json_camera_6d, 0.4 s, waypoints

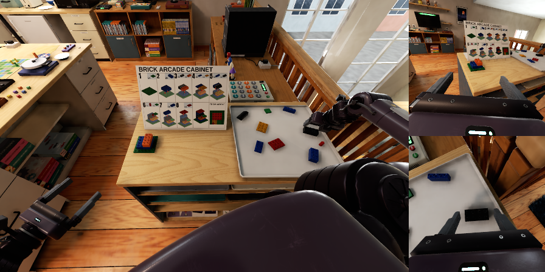R 533 -46 751, 19 18 97, 93 29 -24, 78. L -380 165 484, 36 -59 72, 93 29 -23, 110. Base. Head -31 51. Camera 611, 0 -63 -78
{"right": {"position": [0.533, -0.046, 0.751], "rotation": [0.323, -0.939, 0.115, 0.928, 0.291, -0.235], "gripper": 0.078}, "left": {"position": [-0.380, 0.165, 0.484], "rotation": [0.071, -0.752, -0.655, 0.930, 0.287, -0.229], "gripper": 0.110}, "base": [0.000, 0.000, 0.000], "head": [-0.534, 0.892]}

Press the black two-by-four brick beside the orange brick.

{"right": {"position": [0.531, -0.030, 0.774], "rotation": [0.330, -0.938, 0.109, 0.925, 0.298, -0.238], "gripper": 0.078}, "left": {"position": [-0.380, 0.165, 0.484], "rotation": [0.070, -0.752, -0.655, 0.930, 0.287, -0.230], "gripper": 0.110}, "base": [0.000, 0.000, 0.000], "head": [-0.532, 0.892]}
